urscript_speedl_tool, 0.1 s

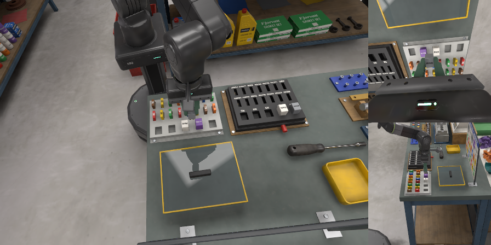R -22 478 327, -1 100 0, -100 -1 -9, 21. Base. Camera 588, -8 86 51, 100 9 0

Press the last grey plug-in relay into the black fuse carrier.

speedl(in_tool([0.002, -0.238, -0.001, 0.00, 0.00, 0.00]), a=5)
rq_move(255)
set_base([0.000, 0.000, 0.00])
